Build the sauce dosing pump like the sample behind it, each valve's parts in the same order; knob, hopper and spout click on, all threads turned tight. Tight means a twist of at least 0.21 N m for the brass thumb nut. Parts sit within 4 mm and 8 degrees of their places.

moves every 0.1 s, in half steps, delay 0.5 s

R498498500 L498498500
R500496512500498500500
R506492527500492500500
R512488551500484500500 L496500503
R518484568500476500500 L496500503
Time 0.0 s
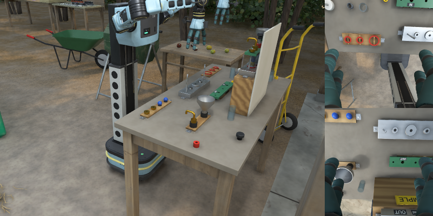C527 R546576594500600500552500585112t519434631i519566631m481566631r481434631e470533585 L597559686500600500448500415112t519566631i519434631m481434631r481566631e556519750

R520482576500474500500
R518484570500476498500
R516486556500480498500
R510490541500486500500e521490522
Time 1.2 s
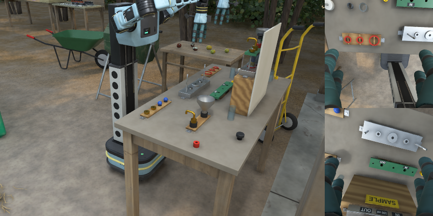C527 R552571614500600500532500595112t519434631i519566631m481566631r481434631e479530593 L597559686500600500448500415112t519566631i519434631m481434631r481566631e556519750

L498516509
R496500501 L497532515t500489500i500511500m500511500r500489500
L498544521t500489500i500511500m500511500r500489500
L497558527t500489500i500511500m500511500r500489500
L499570533t500489500i500511500m500511500r500489500
L499582537500502500500t500489500i500511500m500511500r500489500
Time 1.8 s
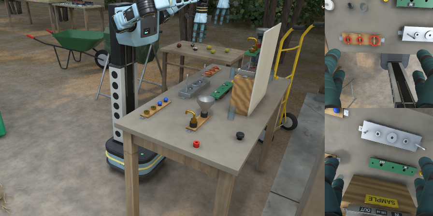C527 R552571614500600500532500595112t519434631i519566631m481566631r481434631e479530593 L597560687500600500448500415103t519559632i519440632m481440632r481560632e556519750

L501590543t500489500i500511500m500511500r500489500e513548544
L499594545t500489500i500511500m500511500r500489500
L499596545500502500500t500488500i500511500m500511500r500489500e512560547
L499598545t500495500i500511500m500511500r500488500e509560543
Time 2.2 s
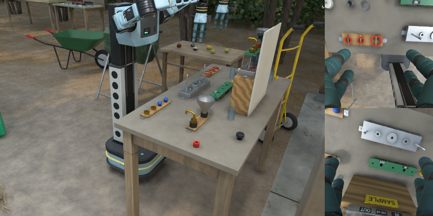C527 R552571614500600500532500595112t519434631i519566631m481566631r481434631e479530593 L597568690500600500448500415076t519545631i519453632m481453632r481547631e557522755

L499598543500502500500t500495500i500505500m500505500r500495500
L499598543i500505499m500505499r500495499
L499596543t500490498i500512497m500512497r500489497e499554535
L499596545t500498499i500503499m500503499r500497499
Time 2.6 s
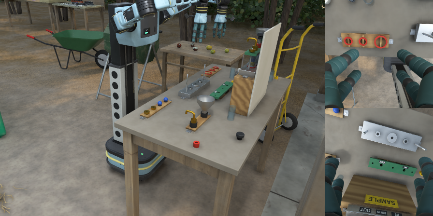C527 R552571614500600500532500595112t519434631i519566631m481566631r481434631e479530593 L597584698500600500447500415051t519532631i519465632m481465632r481535632e559529763

L499592543500502500500t500501500
L498586539i500497501m500497501r500503501e495546526
L497576535i500498501m500498501
L498566531
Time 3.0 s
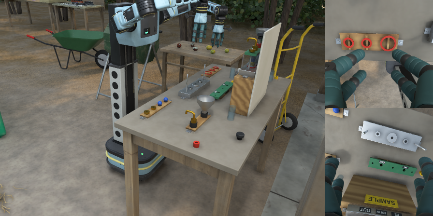C527 R552571614500600500532500595112t519434631i519566631m481566631r481434631e479530593 L598602705500600500446500416037t519526631i519473631m481473631r481527631e559539771

L499554525
L498544519500500498500
L497536515
L498526511
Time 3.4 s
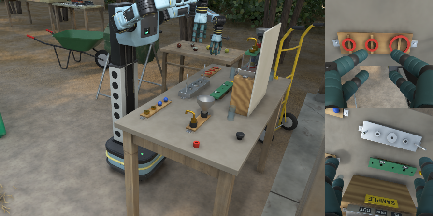C527 R552571614500600500532500595112t519434631i519566631m481566631r481434631e479530593 L598619713499600500446500416033t519525631i519476631m481476631r481524631e559548777

L497520507
L498512500
L498506498
hold
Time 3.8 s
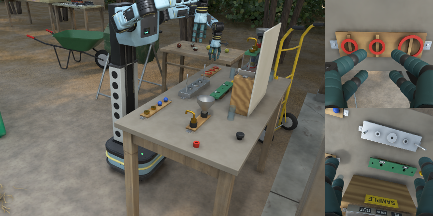C527 R552571614500600500532500595112t519434631i519566631m481566631r481434631e479530593 L598629717500600500446500416034t519525631i519475631m481475631r481525631e558552779

hold
hold
hold
L496498499
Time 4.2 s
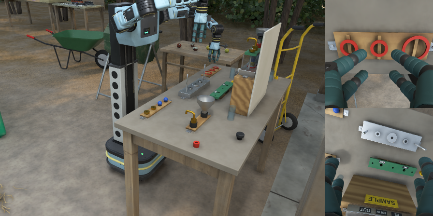C527 R552571614500600500532500595112t519434631i519566631m481566631r481434631e479530593 L598632718500600500446500416034t519525631i519475631m481475631r481525631e558554780

L494496499
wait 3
L498520500
L498542500
L498562500
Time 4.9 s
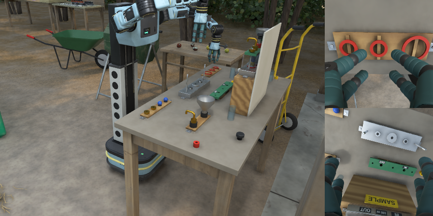C527 R552571614500600500532500595112t519434631i519566631m481566631r481434631e479530593 L598632718500600500445500416034t519525631i519475631m481475631r481525631e558554779

L498568498t500495500i500505500m500505500r500495500
L498560498
L496546501t500495500i500505500m500505500
L496528501t500495500i500505500m500505500r500495500
L496516501t500495500i500505500m500505500r500495500
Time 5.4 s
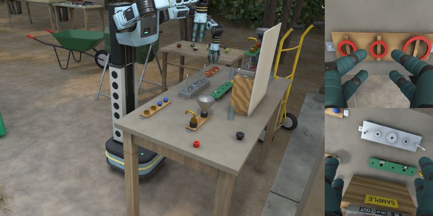C527 R552571614500600500532500595112t519434631i519566631m481566631r481434631e479530593 L598635718500600500446500416034t519525631i519475631m481475631r481525631e558555779

Lt500495500i500505500m500505500
Lt500495500i500505500m500505500r500495500
Lt500494500i500505500m500505500r500495500
Lt500494500i500506500m500506500r500495500
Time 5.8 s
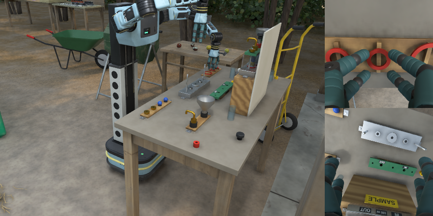C527 R552571614500600500532500595112t519434631i519566631m481566631r481434631e479530593 L598646718500600500446500416025t519520631i519479631m481479631r481521631e560557776

Lt500493499i500507499m500506499r500495500
L498502500t500495499i500507499m500507499r500494500
Lt500497499i500503499m500503499r500498500
Lt500494497i500508497m500508497r500494497
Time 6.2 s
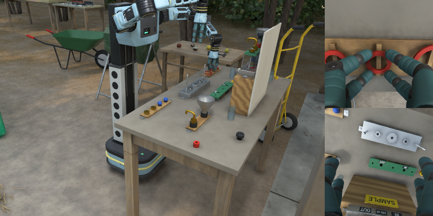C527 R552571614500600500532500595112t519434631i519566631m481566631r481434631e479530593 L598648718500600500445500416017t519516632i519483631m481483631r481516631e560558775

Lt500491496i500513495m500513495r500489495
L498500500t500488495i500516493m500517493r500485493
L498486500500502500500m500516493
L497472495
L496470462500508500500t499490496i500514494m500514494r500487495
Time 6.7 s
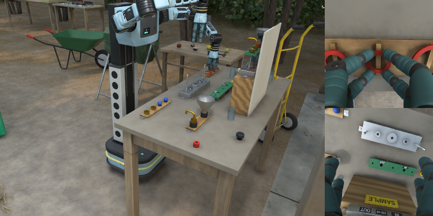C527 R552571614500600500532500595112t519434631i519566631m481566631r481434631e479530593 L598648718500600500445500416011t519513632i519485632m481485632r481513632e560558775

L492476424500512500500t499492497i500512495m500512495r500489496
L490484384500518500500
L487486360500518500500
L486486346500516500500
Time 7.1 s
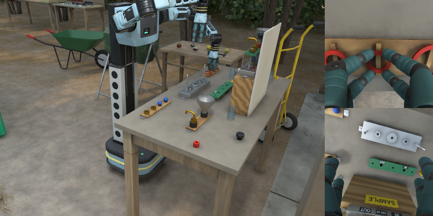C527 R552571614500600500532500595112t519434631i519566631m481566631r481434631e479530593 L598648718500600500445500416011t520512632i519485632m481486632r481513632e560558776

L484484342500514500500t499491497i500514495m500513495r500488495
L479484341500514498500t499490496i500515494m500515494r500487494
L473484340498518498500t499489495i500516493m500516493r500485493
L464482344498526498500
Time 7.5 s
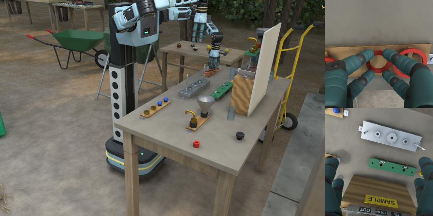C527 R552571614500600500532500595112t519434631i519566631m481566631r481434631e479530593 L597643708500600500440500420011t520512632i519485632m481486632r481513632e564557769

L451482353498538498500
L434482369498554498500t499489496e477504388
L420484390498570500500
L409488425498584500500
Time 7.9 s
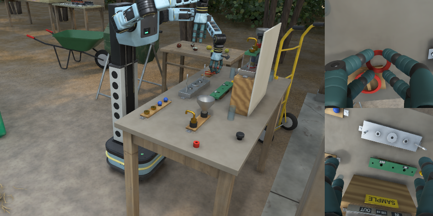C527 R552571614500600500532500595112t519434631i519566631m481566631r481434631e479530593 L595641680500600501433500426011t520512632i519485632m481486632r481513632e569557746

L402490459498590500500t499490496i500515494m500515494r500487495
L410494488498584500500t499489496i500516493m500516493r500485494
L425496503498570500500
L449502509500548500500
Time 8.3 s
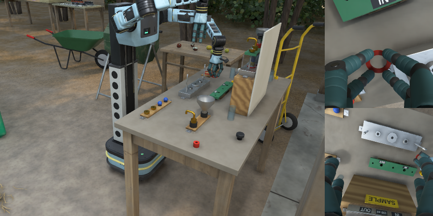C527 R552571614500600500532500595112t519434631i519566631m481566631r481434631e479530593 L588638654500600501419500442011t520512631i519485632m481486632r481513631e567559723

L467506507500530500500
L482510504500516500500t499490496i500514494m500514494r500487495
L493508504t499492497i500512496m500512496r500489496
L496506503
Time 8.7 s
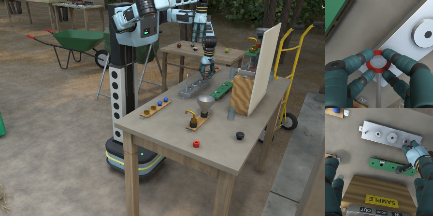C527 R552571614500600500532499595112t519434631i519566631m481566631r481434631e479530593 L571637643500600500400500490011t520512632i519485632m481486632r481513632e564558716

hold
L498500502i500512495m500512495
hold
hold
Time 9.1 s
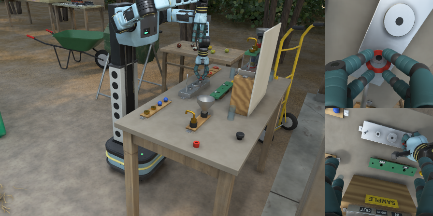C527 R552571614500600500532499595112t519434631i519566631m481566631r481434631e479530593 L564638644500600500401500514011t520512632i519485632m481486632r481513632e565558717

hold
hold
L501500504
hold
hold
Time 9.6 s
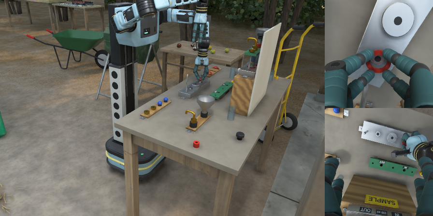C527 R552571614500600500532499595112t519434631i519566631m481566631r481434631e479530593 L564639644500600500401500515011t520512632i519485632m481486632r481513632e565558717

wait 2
L496508503
L496516503
L497518505
L498516502
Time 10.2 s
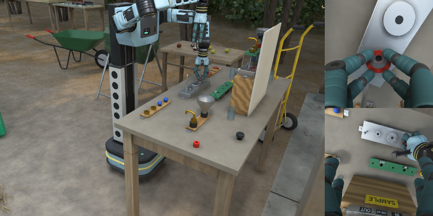C527 R552571614500600500532499595112t519434631i519566631m481566631r481434631e479530593 L565639645500600500401500515011t520512632i519485632m481486632r481513632e565558717

L498516502
L498516502
L498514502t499491497i500514495m500513495r500488495
L498508502i500512495m500512495r500489495
L498504502
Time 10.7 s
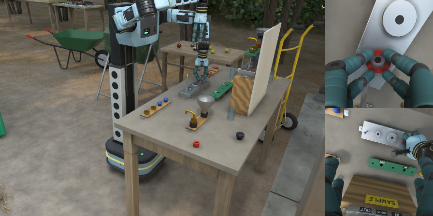C527 R552571614500600500532499595112t519434631i519566631m481566631r481434631e479530593 L564641645500600500401500515011t520512632i519485632m481486632r481513632e565560717

hold
Lt499492497
hold
Lt499491496i500515494m500514494r500488495
